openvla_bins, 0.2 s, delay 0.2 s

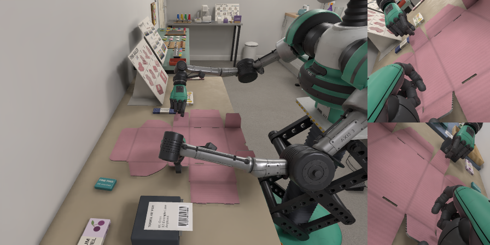R -5 -34 993, 0 92 40, -3 40 -92, 30, tips 17 15 107, 16 77 108, 6 44 74, -10 40 66, -21 40 59. L -15 132 736, 0 74 68, -2 68 -73, 29, tips 17 -16 107, 16 -77 108, 6 -44 74, -10 -40 66, -21 -39 59. Base. Camera 560, 0 -84 -55

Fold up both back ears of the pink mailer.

128 135 112 126 128 129 64 127 129 127 128 128 128 128 128 128 128 128 128 128 128 128 128 115 141 131 129 129 67 128 128 128 128 128 128 128 128 128 128 128 128 128 128 128 128 128 128
